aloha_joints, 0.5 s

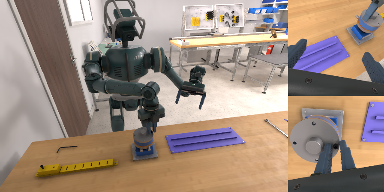R joints 89 -8 -85 51 -94 93 -138, 526 83 132, 0 0 -100, -28 96 0, 17. L joints 7 38 24 129 -107 88 -17, 431 294 193, 64 -50 -58, -62 -79 -1, 110. Torso joints 404. Base. Camera 1036 -2 604, -87 10 -48, 13 99 -4
[0.115, 0.655, 0.416, 2.246, -1.865, 1.540, -0.298, 1.00, 1.551, -0.147, -1.483, 0.882, -1.643, 1.627, -2.400, 0.15, 0.404, 0.000, 0.000, 0.000]

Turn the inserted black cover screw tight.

[0.115, 0.655, 0.416, 2.246, -1.865, 1.540, -0.298, 1.00, 1.556, -0.148, -1.495, 0.880, -1.631, 1.622, -2.897, 0.15, 0.404, 0.000, 0.000, 0.000]
